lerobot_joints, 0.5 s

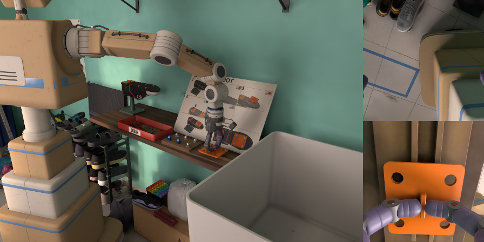R joints 81 103 -115 65 -58 17 -100, 86 -729 771, 0 0 -100, -92 40 0, 2, tips 0 -10 129, 0 9 130. L joints 3 16 -35 119 35 -115 93, 272 218 727, 0 0 -100, 0 -100 0, 126, tips 0 75 146, 0 -74 147. Torso joints 461. Base. Camera -911 -860 1269, 91 24 -35, 25 -97 0
{"right_j1.pos": 81.0, "right_j2.pos": 102.5, "right_j3.pos": -115.3, "right_j4.pos": 64.8, "right_j5.pos": -57.5, "right_j6.pos": 16.8, "right_j7.pos": -99.7, "right_grip.pos": 2, "right_thumb_x.pos": 0.0, "right_thumb_y.pos": -10.4, "right_thumb_z.pos": 129.4, "right_index_x.pos": 0.0, "right_index_y.pos": 8.5, "right_index_z.pos": 130.0, "left_j1.pos": 2.8, "left_j2.pos": 16.2, "left_j3.pos": -35.0, "left_j4.pos": 119.2, "left_j5.pos": 35.1, "left_j6.pos": -114.7, "left_j7.pos": 93.3, "left_grip.pos": 100, "left_thumb_x.pos": 0.0, "left_thumb_y.pos": 74.6, "left_thumb_z.pos": 146.0, "left_index_x.pos": 0.0, "left_index_y.pos": -74.1, "left_index_z.pos": 146.5, "t1.pos": 461.4, "forward.pos": 0.0, "left.pos": 0.0, "turn_left.pos": 0.0}

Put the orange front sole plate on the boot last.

{"right_j1.pos": 79.7, "right_j2.pos": 104.6, "right_j3.pos": -108.1, "right_j4.pos": 66.0, "right_j5.pos": -63.3, "right_j6.pos": 14.7, "right_j7.pos": -101.9, "right_grip.pos": 0, "right_thumb_x.pos": 0.0, "right_thumb_y.pos": -8.2, "right_thumb_z.pos": 128.3, "right_index_x.pos": 0.0, "right_index_y.pos": 5.7, "right_index_z.pos": 127.6, "left_j1.pos": 2.8, "left_j2.pos": 16.2, "left_j3.pos": -35.0, "left_j4.pos": 119.2, "left_j5.pos": 35.1, "left_j6.pos": -114.7, "left_j7.pos": 93.3, "left_grip.pos": 100, "left_thumb_x.pos": 0.0, "left_thumb_y.pos": 74.6, "left_thumb_z.pos": 146.0, "left_index_x.pos": 0.0, "left_index_y.pos": -74.1, "left_index_z.pos": 146.5, "t1.pos": 461.4, "forward.pos": 0.0, "left.pos": 0.1, "turn_left.pos": 0.0}
